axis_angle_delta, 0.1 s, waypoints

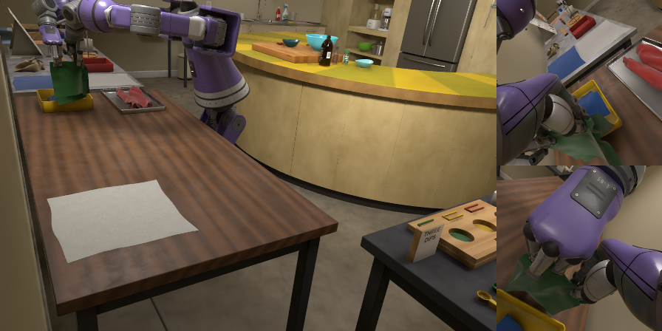R 582 -52 1080, 3 3 -100, 2 100 3, 0, tips 16 36 125, 24 49 125, 6 50 125, -10 43 55. L 505 -50 1080, 3 3 -100, 2 100 3, 0, tips 12 -37 125, 24 -47 125, 6 -51 126, -10 -43 56. Base. Camera 800 1621 1409, -51 -75 -41, -84 53 8

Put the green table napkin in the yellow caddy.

right position: 0.3 -3.4 -0.3; rotation: 0.97 -0.23 0.02 2.5; thumb: 0.0 1.3 -0.4; index: -0.2 -0.7 -0.3; middle: 0.0 -0.4 -0.2; ring: -0.1 0.0 0.0
left position: 0.4 -3.4 -0.2; rotation: -0.77 0.60 0.21 2.0; gripper: 0.0; thumb: 0.4 -1.6 -0.6; index: -0.2 0.5 -0.2; middle: -0.1 0.6 -0.3; ring: 0.0 0.0 0.0
base: 0.0 0.0 0.0
